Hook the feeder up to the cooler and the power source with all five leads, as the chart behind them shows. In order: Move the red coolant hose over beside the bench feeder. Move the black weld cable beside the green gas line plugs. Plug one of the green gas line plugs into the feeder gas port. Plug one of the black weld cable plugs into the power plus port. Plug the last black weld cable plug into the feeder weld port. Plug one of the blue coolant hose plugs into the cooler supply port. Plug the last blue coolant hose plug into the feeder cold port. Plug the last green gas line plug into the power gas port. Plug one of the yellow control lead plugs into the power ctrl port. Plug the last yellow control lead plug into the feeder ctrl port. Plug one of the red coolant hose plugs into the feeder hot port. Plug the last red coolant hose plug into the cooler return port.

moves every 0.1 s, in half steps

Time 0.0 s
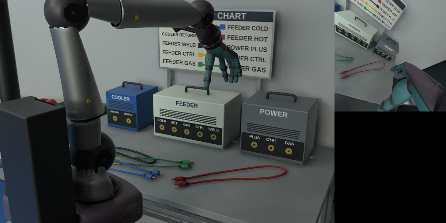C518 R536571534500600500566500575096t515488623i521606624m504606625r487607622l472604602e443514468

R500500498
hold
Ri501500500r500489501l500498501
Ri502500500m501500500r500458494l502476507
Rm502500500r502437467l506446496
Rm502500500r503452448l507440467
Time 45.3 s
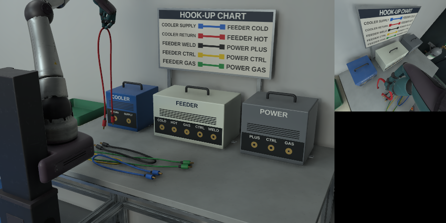C518 R426543699475592530597526501000t514541625i523546624m505554627r490543556l478542551e384524603

R405520589512496502500
R411524583512496502500
R416526577512496502500
R426528568510496502500
R434530560510496502500
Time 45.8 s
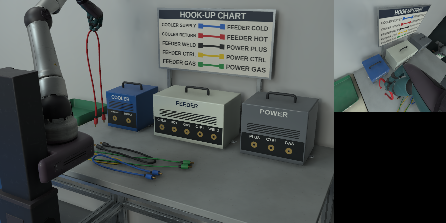C518 R408547716474590536596526506000t514541625i523546624m505554627r490543556l478542551e380530613

R444532552
R451534544506498502500
R459534535506498500500
R469534527
R479534519504498500500
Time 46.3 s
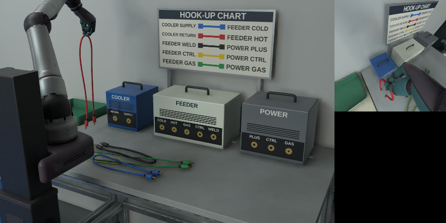C518 R399554725473588539596526508000t514541625i523546624m505554627r490543556l478542551e377535618

R488538510
R500550500
R514560490500502500500
R537552475498504498500
R563536462496506496500e491484474
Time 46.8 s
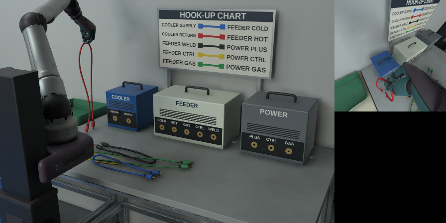C518 R399564726473588540596526508000t514541625i523546624m505554627r490543556l478542551e374534615

R588522449494506494500
R606518438494508492500
R618524428492508492500
R626532424492510490500
R631542422490510490500
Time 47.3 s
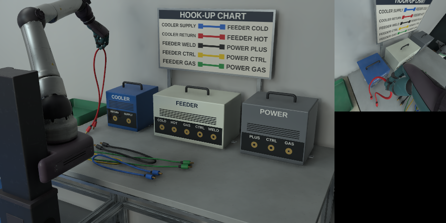C518 R419569715479591537598522502000t514541625i523546624m505554627r490543556l478542551e375529609

R633552422490512490500
R635562422490512490500
R633572422488512490500
R630582424488512492500
R626590426488512492500e515508522
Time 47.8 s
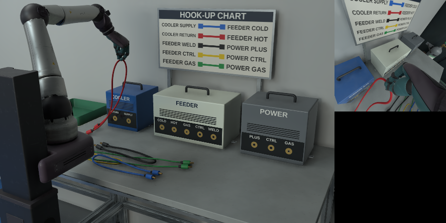C518 R445582701487594531599515493000t514541625i523546624m505554627r490543556l478542551e380526606

R620600430490512492500
R614606432490512492500
R608614436488512490500
R602622441488512492500
R596630445488512492500
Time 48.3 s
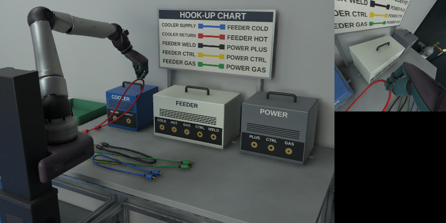C518 R467603688494597524598510485000t514541625i523546624m505554627r490543556l478542551e383530614

R588636449488512492500
R582642451488514492500
R575648458488514492500
R569652462490514492500
R559656466490512492500
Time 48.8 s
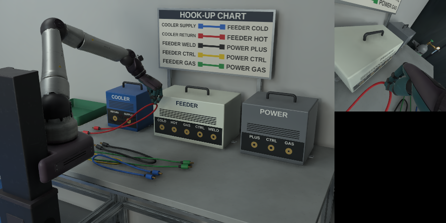C518 R483631680500599516597504476000t514541625i523546624m505554627r490543556l478542551e389542629

R551656470492510494500
R541656475494506496500
R531646479496504498500
R523636483
R516618487
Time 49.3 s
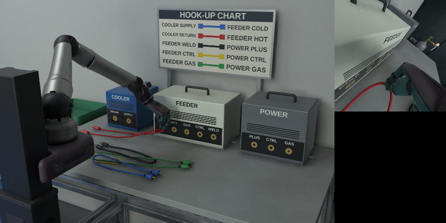C518 R492661675503599512596500471000t514541625i523547624m505554627r490543556l478542551e396560643

R510602492
R506586494
R504568496
R502546496
hold
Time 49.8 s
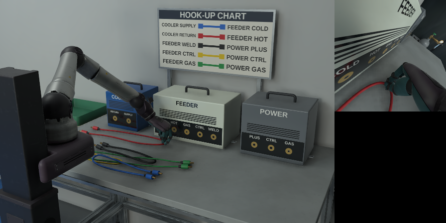C518 R493678674504599511596500471000t514541625i523547624m505554627r490543556l478542551e399572648

hold
hold
hold
Rt503520492
Rt502509496i501503501m501496496r500499502l500499501
Rt501487500i503519503m501513499r500499504l501499503
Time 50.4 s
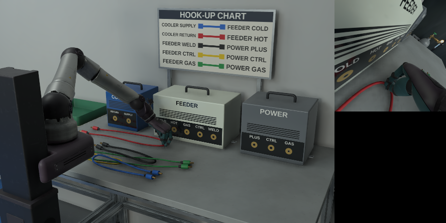C518 R493679674504599512596500471000t514542625i523547625m506557627r490542557l478541551e399572648

Rt501475500i502529502m501522498r500497507l501497506
Rt501473501i500530500m500521499r500498507l501498507
Rt500482499i499526498m500514499r500499505
Ri498520497l500500502
Ri499509499m500503500r500500502l500500501
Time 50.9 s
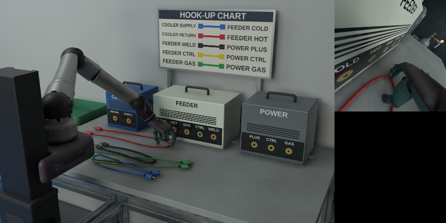C518 R493679674504599512596500471055t515514624i523586624m506581625r490540565l479539559e399572648

Ri500498501m500501500r500500501
Ri501494502
Rm500499500
hold
Ri500499500
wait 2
R504496496
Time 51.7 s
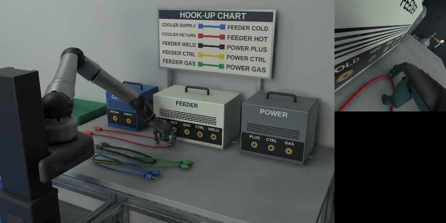C518 R493679674504599512596500471053t515513624i524581625m506580625r490540566l479539559e399572648

R508494496
R512488494
R512480494
R512464496
R508448496
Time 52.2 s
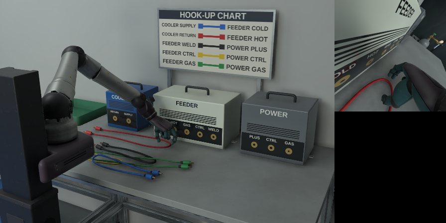C518 R495675674504599512596500471053t515513624i524581625m506580625r490540566l479539559e400571647

R504430498
R500422496
R498438498
hold
hold
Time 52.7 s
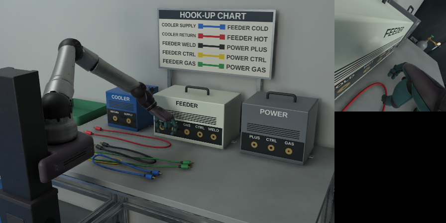C518 R495664674504599512596500471053t515513624i524581625m506580625r490540566l479539559e399562644

hold
hold
hold
R493484484t500512500i500488500m500488500
R485468470
R477452457498500500500t500511500i500489500m500490500
